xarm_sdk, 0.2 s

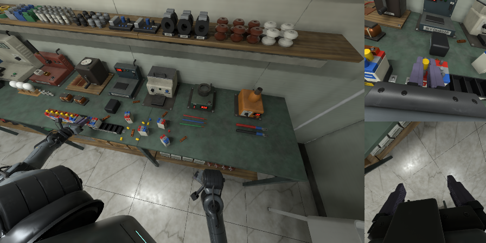R 321 -24 1016, 0 0 -100, 0 -100 0, 94. L 152 871 997, 83 40 -38, 43 -90 0, 14. Base. Camera 213 41 1743, 40 31 -86, 60 -80 0
right.set_servo_cartesian([320.5, -23.6, 1015.7, -180.0, 0.0, 0.0])
right.set_gripper_position(850)
left.set_servo_cartesian([151.7, 871.2, 996.6, 179.7, -67.5, 25.8])
left.set_gripper_position(128)
base.move(0.0, 0.0, 0.0)

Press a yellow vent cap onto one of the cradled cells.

right.set_servo_cartesian([320.5, -24.1, 1015.7, -180.0, 0.0, 0.0])
left.set_servo_cartesian([150.8, 869.2, 986.7, 179.7, -67.4, 25.9])
left.set_gripper_position(0)
base.move(-0.1, 0.0, 0.0)
